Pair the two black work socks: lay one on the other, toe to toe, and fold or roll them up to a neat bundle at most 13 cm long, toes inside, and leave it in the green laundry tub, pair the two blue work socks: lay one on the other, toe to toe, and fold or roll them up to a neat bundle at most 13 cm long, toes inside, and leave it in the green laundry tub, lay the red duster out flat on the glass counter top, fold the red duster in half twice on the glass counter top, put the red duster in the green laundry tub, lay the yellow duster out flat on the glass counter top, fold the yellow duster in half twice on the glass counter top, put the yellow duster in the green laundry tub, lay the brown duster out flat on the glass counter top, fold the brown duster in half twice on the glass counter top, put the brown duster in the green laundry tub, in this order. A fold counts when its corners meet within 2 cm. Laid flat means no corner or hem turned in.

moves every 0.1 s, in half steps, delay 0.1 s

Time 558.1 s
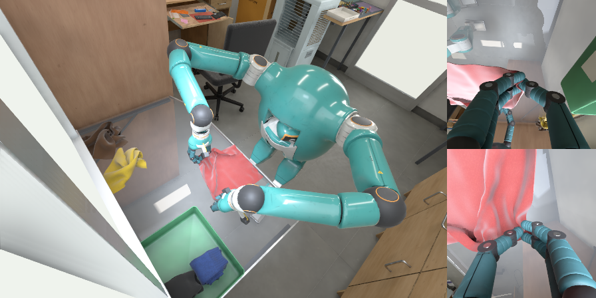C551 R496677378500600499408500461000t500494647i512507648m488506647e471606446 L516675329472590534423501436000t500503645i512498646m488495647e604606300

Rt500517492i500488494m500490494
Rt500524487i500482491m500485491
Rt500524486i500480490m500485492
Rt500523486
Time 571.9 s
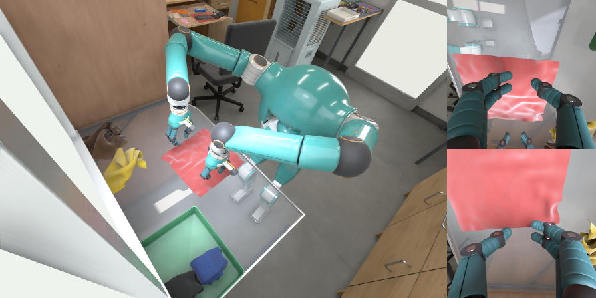C551 R477663393500600500430500429032t500475645i512524646m488524647e471602465 L511663354496599509428504430031t500524645i512477646m488477647e581587321

Re503492503 L509498511
hold
hold
hold
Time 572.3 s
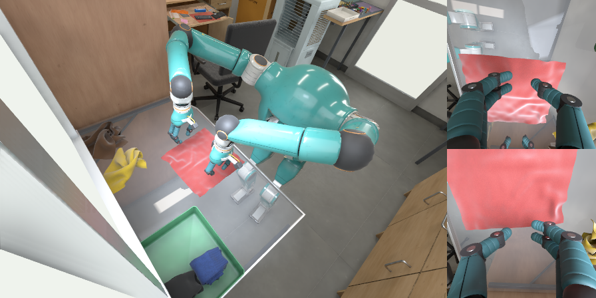C551 R478663394500600500430500428032t500475645i512524646m488524647e471601468 L513663356496600506430502429031t500524645i512477646m488477647e581584323

hold
hold
L500500503
hold
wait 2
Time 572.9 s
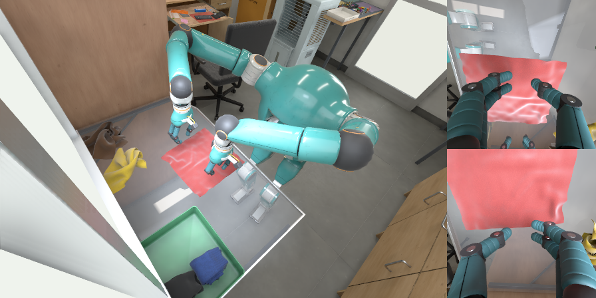C551 R478663394500600500430500428032t500475645i512524646m488524647e471601468 L513663357497600507429502429031t500524645i512477646m488477647e580584323

R506514506 L506514506t500501500i500499500m500499500
R509530511500502500500 L513530510
R510536513 L516538513500502500500
R509534511500502500500 L516536513
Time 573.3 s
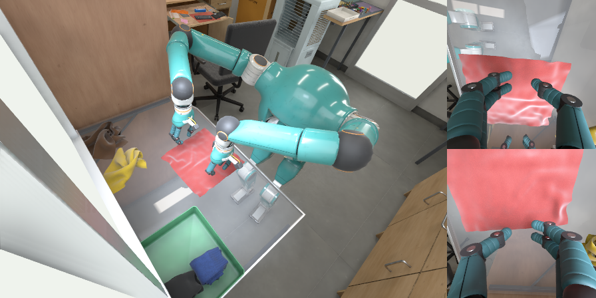C551 R479666395500600500430500429032t500475645i512524646m488524647e471602469 L514666358497600507429502429032t500525645i512477646m488476647e580585323

R511534511 L516536513e492504506
R510532510500502500500 L513534513
R506526508 L507526507
R501518504 L501518501
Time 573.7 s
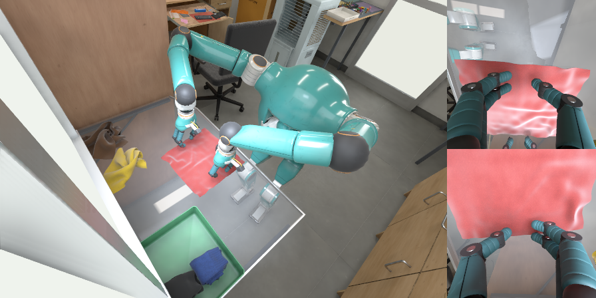C551 R481674397500600500429500430032t500475645i512524646m488524647e471604470 L517674361497600506429502430032t500525645i512476646m488476647e579586323

R500512500 L501512499
R501512499 L501512499
R500510500 L500510500
R500508500 L499508501
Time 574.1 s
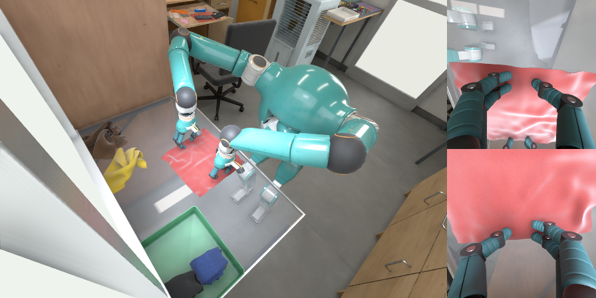C551 R482677398500600500429500430032t500475645i512524646m488524647e470606470 L518677361496600507429502430032t500525645i512476646m488476647e579588323

hold
hold
Rt500503500i500496500m500497500 Lt500497500i500503500m500504500
Rt500504500m500496500 Lt500496500i500504500m500505500
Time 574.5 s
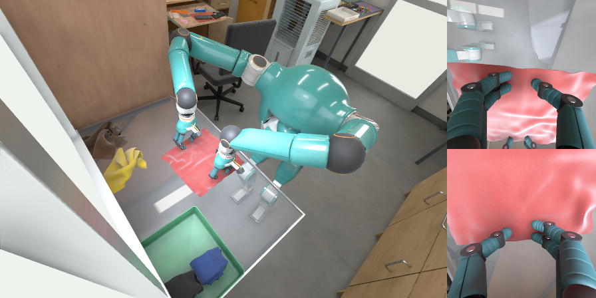C551 R482677398500600500429499430030t500476645i512523646m488523646e470606470 L517678361496600506429502430031t500524645i512477646m488476647e578588323

Rt500504500i500496500 Lm500505500
Rt500504500i500496500m500496500 Lt500496501i500504501m500505500
Rt500504501i500496501m500497501 Lt500497501i500504501m500505500
Rt500504501i500496501m500497501 Lt500496500i500504500m500505500
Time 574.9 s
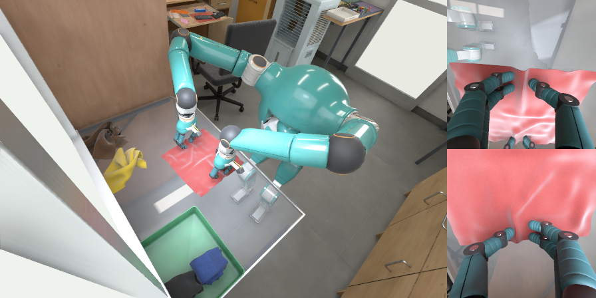C551 R482677398500600500429500430021t500480645i512519646m488518646e470606470 L517677361496600506429502430021t500519645i512481646m488482647e578588323

Rt500504500i500496500m500496500 Lt500495500i500505500m500505500
Rt500505500i500495500m500495500 Li500505500m500505500
Rt500505500i500495500m500495500 Lt500496500m500505500
Rt500504500i500495500m500496500 Lt500496501i500504501m500505500
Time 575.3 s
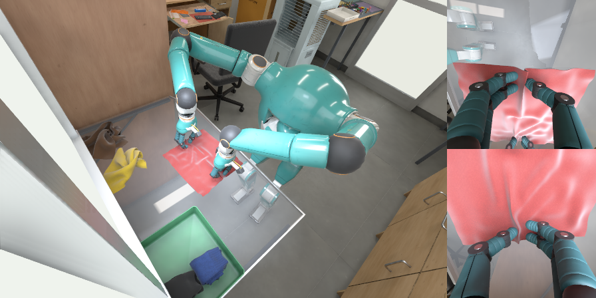C551 R482677398500600500429500430009t500487645i512513647m488513646e470606470 L517678361496600506429502430008t500513645i512487646m488489647e578588323

Rt500504500i500495500m500496500 Lt500496501i500504501m500505500
Rt500504500i500495500m500496500 Lt500496501i500504501m500505500
Rt500504500i500495500m500496500 Lt500495500i500505500m500505500
Rt500504500i500495500m500496500 Lt500495500i500505500m500506500
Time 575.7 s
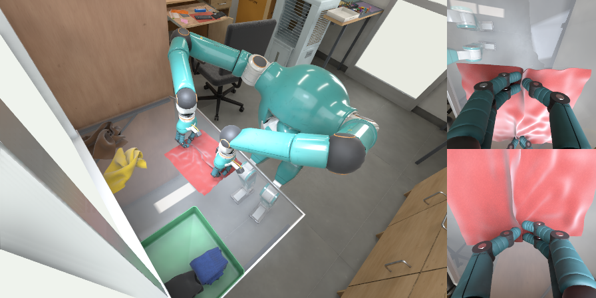C551 R482677398500600500429500430001t500490645i512508647m488509646e470606470 L517677361496600506429502430000t500509646i512492647m488493647e578588323

Rt500505500i500495500m500495500 Lt500494500i500505500m500506500
Rt500500499i500494500m500495500 Lt500499499i500503500m500506499
Rt500500499i500493499m500494499 Lt500489494i500509496m500510495
Ri500497499m500493499 Lt500480489i500516492m500517491
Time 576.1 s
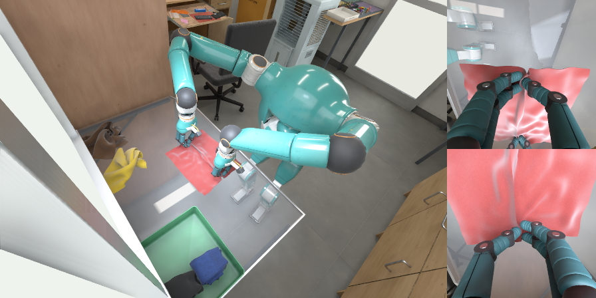C551 R482677398500600500429500430000t500490646i512505648m488507647e470606470 L517677361496600506429502430000t500509647i512493648m488495648e578588323

Rt500507498i500495498m500496498 Lt500473485i500520490m500521489
Rt500516493i500489494m500490495
Rt500523488i500483491m500484491 Lm500520489
Rt500524486i500481489m500482490
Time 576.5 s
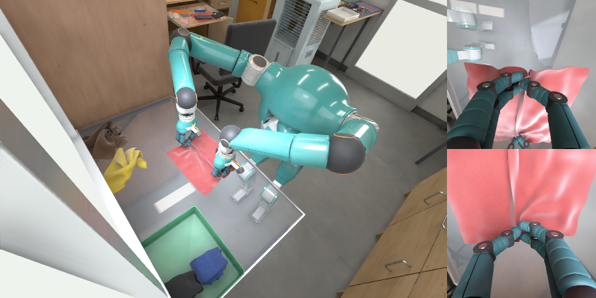C551 R482677398500600500429500430000t500491645i512503647m488504647e470606470 L517677361496600506429502430000t500507646i512494647m488497647e578588323

Ri500483491m500483491
Rt500521488i500483491
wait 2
R499504499
L500508500
hold
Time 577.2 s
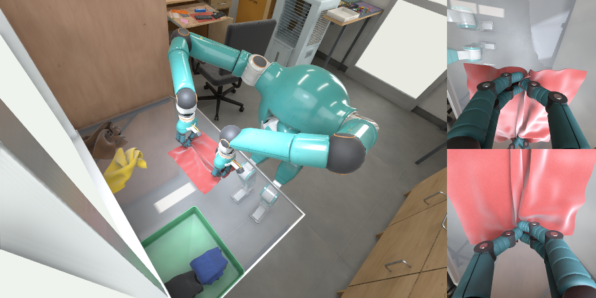C551 R482677398500600500429500430000t500493644i512502646m488503646e470606470 L517677361496600506429502430000t500507646i512494647m488497647e578588323

hold
hold
R500504500
L499508501
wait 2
R500504497
hold
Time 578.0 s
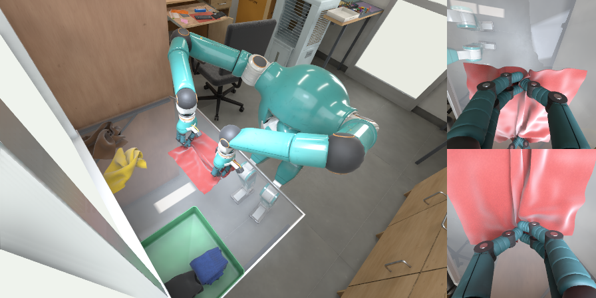C551 R482677398500600500429500430000t500494644i512502646m488503646e470606470 L517677361496600506429502430000t500506646i512494647m488497647e578588323

hold
hold
R501486501501500499500 L503488500501502499500
R504466501503502497500 L506468500503502497500
R508454503503502497500 L507454501503500497500
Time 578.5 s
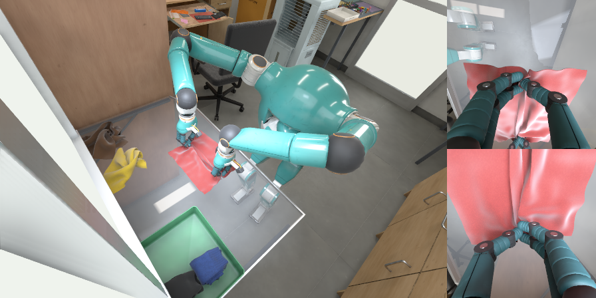C551 R482676398500600500429501430000t500494644i512502646m488502646e470606470 L517676362497600507428503430000t500506646i512495647m488497647e578588323

R511452506504502496500e506478500 L510452504504500496500
R514454511506502494500e506480503 L514454506504502493500
R520458514506502494500e506482506 L520456508504502493500
R526458517506502494500 L523456511506502494500
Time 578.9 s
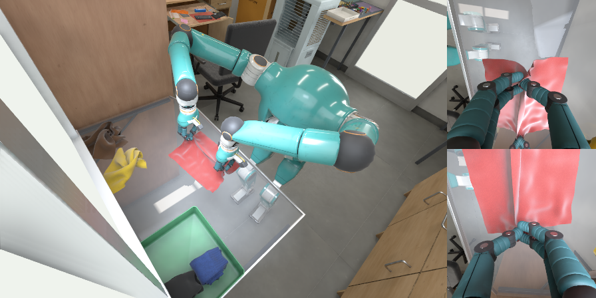C551 R485665399504600504428506431000t500494644i512502646m488502646e472601471 L520665363501600510428508431000t500506646i512495647m488497647e582583322

R528458520507502493500 L527456515507504493500
R527458518507502493500 L527458515506504491500
R528458517507502493500 L527458515506502491500
R531460520507502493500 L528460517506502491500
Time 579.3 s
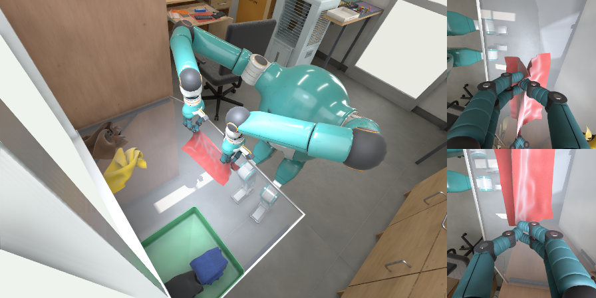C551 R491657403508599507427511433000t500494644i512502646m488502646e473598472 L525657366505599514427513433000t500506646i512495647m488497647e585580322

R533462521506502491500 L531464517506502491500
R535468524507504490500 L531468520508502491500
R538474527510502490500 L535474521510502490500
R540478528510502490500 L538478524508502489500
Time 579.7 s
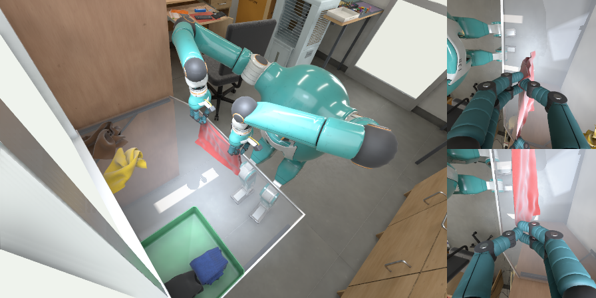C551 R499648409515598513427520435000t500494644i512502646m488502646e474596473 L533648370512597519427522435000t500506646i512495647m488497647e589577321

R543480528510502490500 L540480525508502489500e513490499
R544482530511502489500 L543482528510502490500e513490499
R544482530511502489500 L541484527510502490500
R543484528510502490500 L541486527510502487500
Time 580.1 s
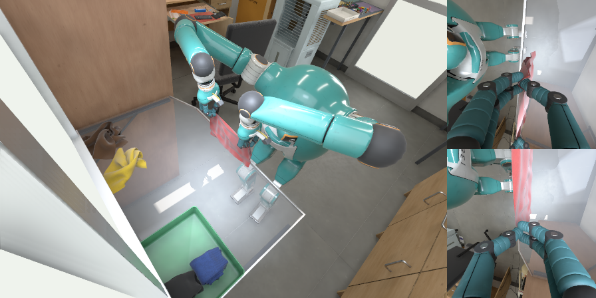C551 R509644415523595520428530438000t500494644i512502646m488502646e474594475 L542644376519595526428531438000t500506646i512495647m488497647e592575320

R541490530508502489500 L540490525510502487500
R538500530508502489500 L540500525510502490500
R537510528510502490500e503496508 L538510527508502491500
R533518524508500491500 L533518524507500490500
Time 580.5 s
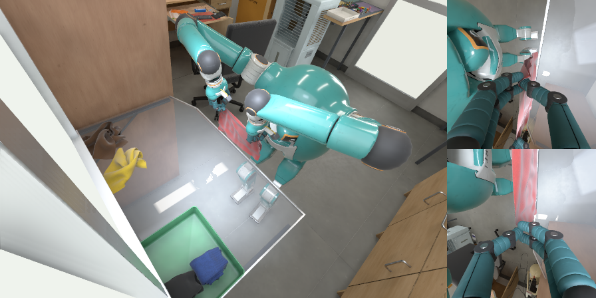C551 R516642421529593524429538441000t500494644i512502646m488502646e475594476 L549643382526591531430540441000t500506646i512495647m488497647e593576319

R527526521506500491500 L528526520506500491500
R520536517 L521536515504500496500
R513542510503500497500 L513544510503500497500
R501544501 L503546500
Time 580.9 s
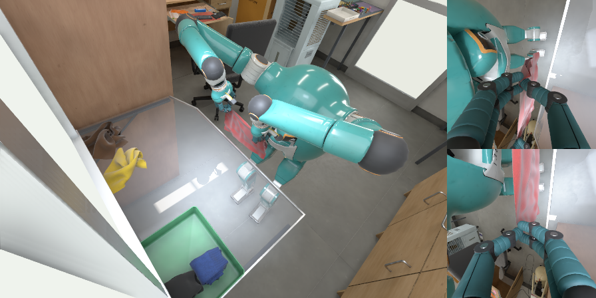C551 R523649425534590528431544443000t500494644i512502646m488502646e474596477 L556649387531588535432546443000t500506646i512495647m488497647e591580318

R493544493 L493544493
R483536486 L482536485
R473528479 L474526477
R463520472 L466520472499500501500
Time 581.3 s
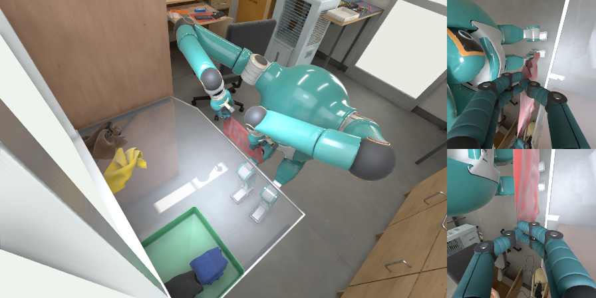C551 R522657424535589529432545443000t500494644i512502646m488502646e473598475 L554657385532588535432547443000t500506646i512495647m488497647e589583317

R459516468499500501500 L462516468e490510501
R460514466 L459514465
R460512466499500501500 L459512465499500501500
R459514468e496502479 L457514466
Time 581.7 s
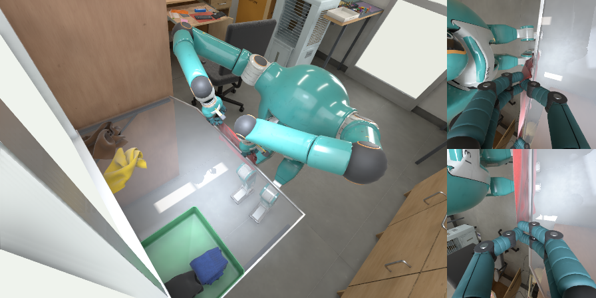C551 R513661417535589529431545443000t500494644i512502646m488502646e472601471 L547661378531588535432547443000t500506646i512495647m488497647e586587317

R459516468499500501500 L459514468
R459516468 L459516468499500501500
R459520468499500501500 L459518468
R459520468 L459520468
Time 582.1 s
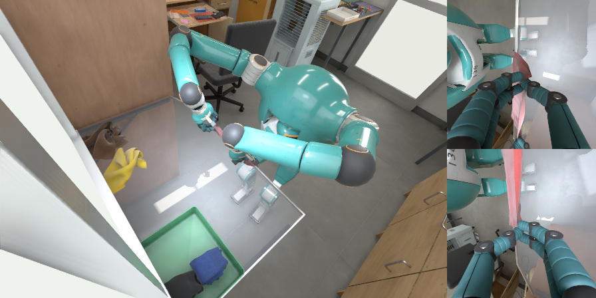C551 R505664410534590528431544443000t500494644i512502646m488502646e471602466 L538664371531589534432546443000t500506646i512495647m488497647e583591317

R459520468 L459520468499500501500
R460520469497500503500 L460522469
R460520469 L460520469500500503500
R460518469 L460520469
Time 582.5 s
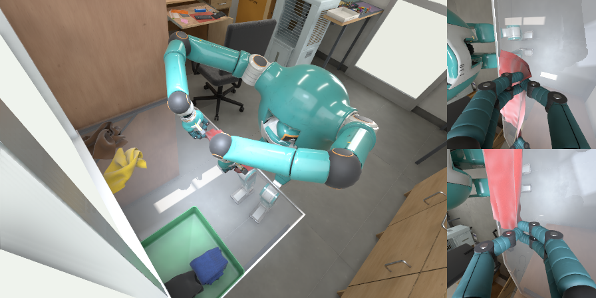C551 R496668403534590528431543442000t500494644i512502646m488502646e470605460 L529668364530589534432545442000t500506646i512495647m488497647e578596318

R463518469e500504469 L460518469499500501500
R466514472500500503500e500504472 L465514473
R467510473e500506475 L469512475499500501500
R470510476 L470510476
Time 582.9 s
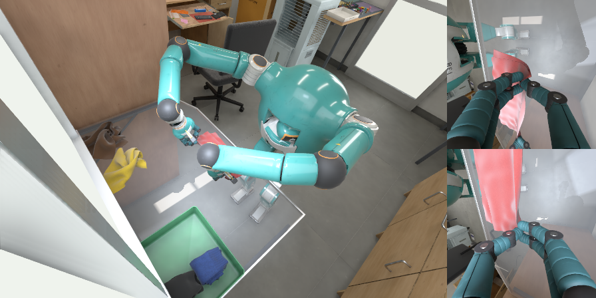C551 R487672396533591527430542442000t500494644i512502646m488502645e469608452 L520672357530589534431544443000t500506646i512495647m488497647e573603321

R470508476499500501500 L469508477499500501500
R472508477 L469508477
R470506479 L472508477499500501500
R472508477499498501500 L472508477
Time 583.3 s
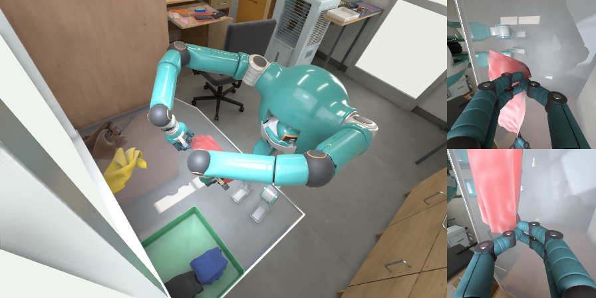C551 R481673391532591527430542442000t500494644i512502646m488502645e470609449 L514674352529590533431544442000t500506646i512495647m488497647e570606324

R472508477 L472508477499500501500
R472508477499500501500 L469508477
R473508479 L472506477
R482506487 L484504487
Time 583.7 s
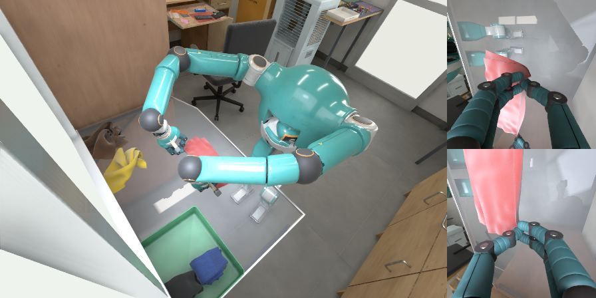C551 R475675386532591526430541441000t500494644i512502646m488502645e470611443 L508675347529590533431543442000t500506646i512495647m488497647e565610329

L496502496
L500500500499500501500
hold
hold
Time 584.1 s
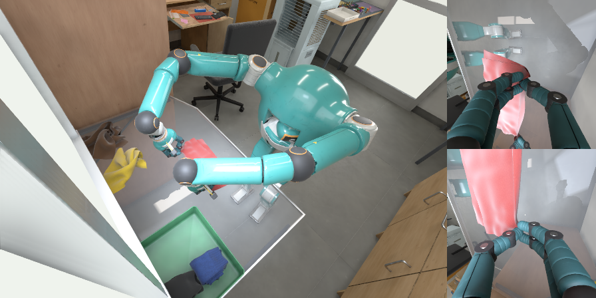C551 R473676385531591526430541441000t500494644i512502646m488502645e470612441 L506676346528590532431542442000t500506646i512495647m488497647e563612331

hold
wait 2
L501502499
hold
hold
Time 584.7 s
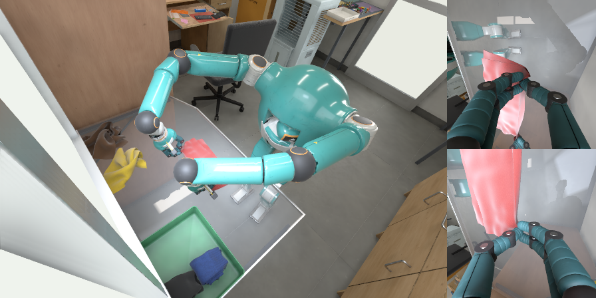C551 R473676385531591526430541441000t500494644i512502646m488502645e470612441 L506676346528591532431542442000t500506646i512495647m488497647e563612331

hold
R499498499t500517490i500486492m500488493
R496496496t500505497i500499497m500500498
Rt500490501i500513500m500513501
Rt500485501i500517500m500517501
Rt500483502i500517501m500516501
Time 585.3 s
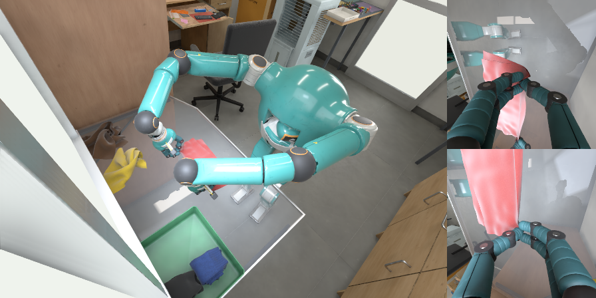C551 R472675384531591526430541441000t500493644i512506646m488506645e471612441 L506676346528591532431542442000t500506646i512495647m488497647e564612331

Rt500491501i500509501m500509501
Rt500497500
Rm500501500
R501496501499500504500t500501500
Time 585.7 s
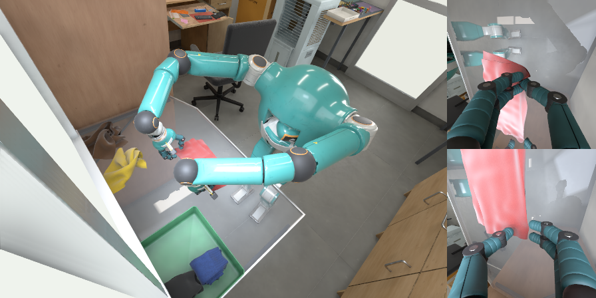C551 R472675384531591526430541441025t500478645i512520647m488520647e471612441 L506676346528591532431542442000t500506646i512495647m488497647e564612331

R503490503494500509500
R504484501490500513500
R504482501489500514500
R510484507487500516500e497476540
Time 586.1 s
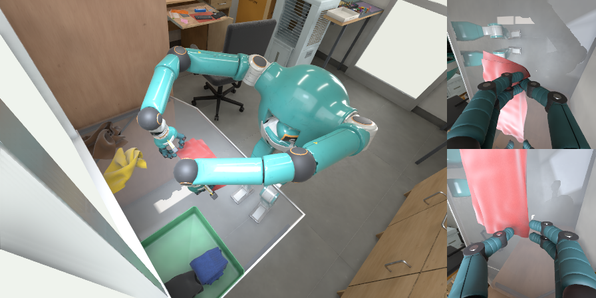C551 R472673384526594522428534440024t500479645i512520647m488520646e470610444 L506676346528590532431542442000t500506646i512495647m488497647e564612331

R520490514484500516500e500472548
R528494520484500516500e500476551
R531496523486500517500e500486551 L500500500
R530498521486500517500
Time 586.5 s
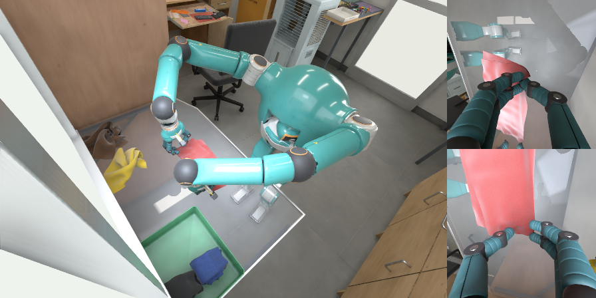C551 R477671388513599511424517437024t500479645i512520647m488520646e470604456 L506676346528590532431542442000t500506646i512495647m488497647e563612331

R528506520487500513500
R528512520490500510500
R527514521492500509500
R523514517493500507500
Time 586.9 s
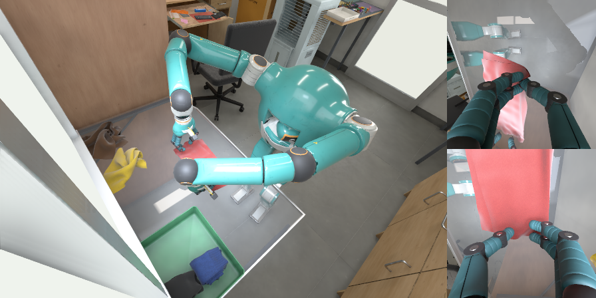C551 R482672391504600503423505436024t500479645i512520647m488520646e470603462 L506676346528590532431542442000t500506646i512495647m488497647e563612331

R511514508
R503512503
R500512500
R500512500
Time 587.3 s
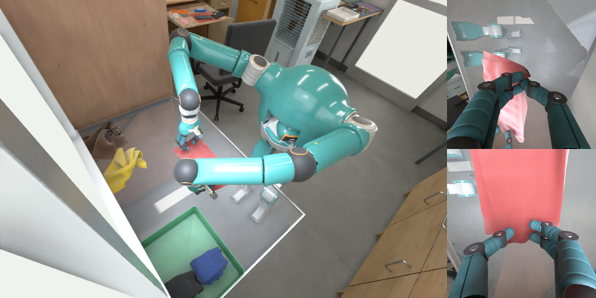C551 R485675393500600500423500436024t500479645i512520647m488520646e470604465 L506676346528591532431542442000t500506646i512495647m488497647e563612331

R500512500
R500508500
hold
hold
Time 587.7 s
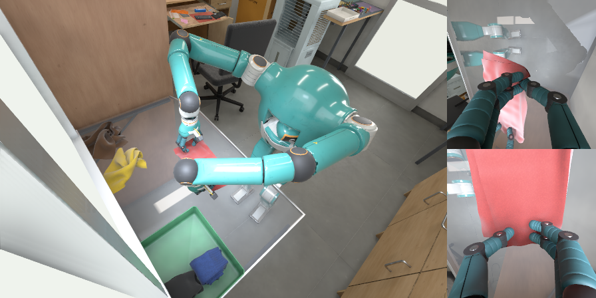C551 R485677393500600500423500436024t500479645i512520647m488520646e470605465 L506676346528591532431542442000t500506646i512495647m488497647e563612331

R503504503500502500500m500500501
R507504504500506500500
R510504504500506500500
R510504504500506500500
R511504506501506499500
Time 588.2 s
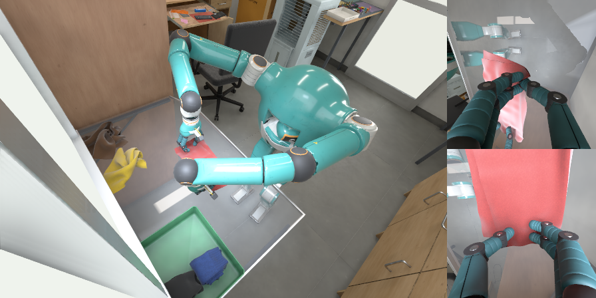C551 R486677394500600499421499439024t500479645i512520647m488520647e470605465 L506676346528591532431542442000t500506646i512495647m488497647e563612331

R511504506501506499500
R510504504500506500500i500499500
R510504504500506500500t500499501
R511504506501506499500
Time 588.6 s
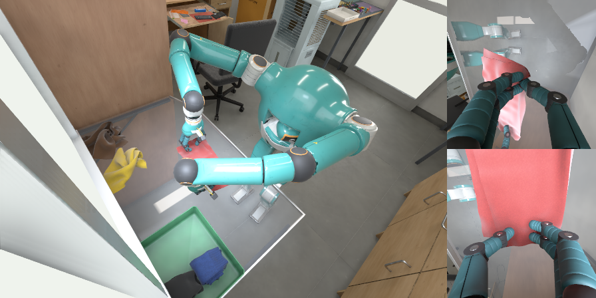C551 R488677395499600500419499442024t500479645i512520647m488520647e470605465 L506676346528590532431542442000t500506646i512495647m488497647e563612331

R513504504501506499500
R511504503500506500500
R510504504500506500500
R506504503t500498500
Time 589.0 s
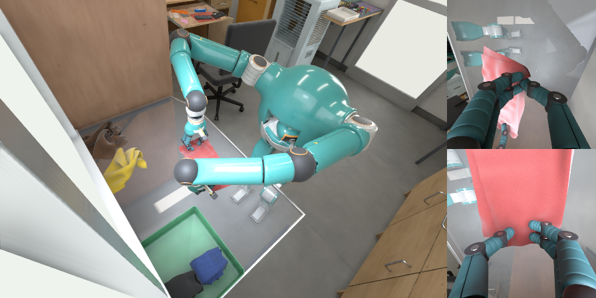C551 R490677395499600500416499445023t500480646i512520647m488520647e470604465 L506676346528591532431542442000t500506646i512495647m488497647e563612331

Ri500501500
hold
hold
R500492503t500500499i500499500m500499500
R500478508t500504499i500497499m500497499
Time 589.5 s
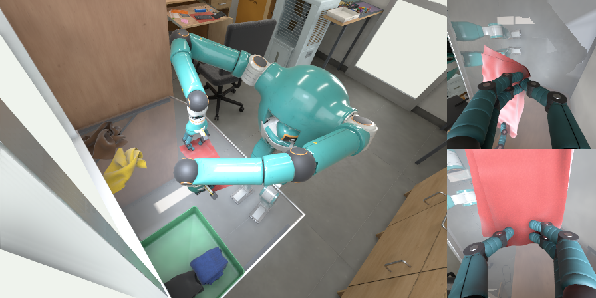C551 R491677396499600500415499447025t500478645i512520647m488520647e470604465 L506676346528591532431542442000t500506646i512495647m488497647e563612331

R500472517500504500500t500507498i500495498m500494498e506484523
R503472525500508500500t500507498i500495498e509480528
R502474530500510500500t500498501i500502501m500502501
R502478530501510499500
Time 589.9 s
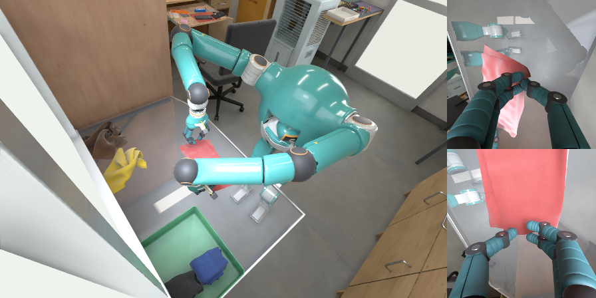C551 R491671400499600500413499450014t500485644i512516645m488515645e471602469 L506676345528591532431542442000t500506646i512495647m488497647e563612331

R501486518
R501494507500502500500
hold
hold
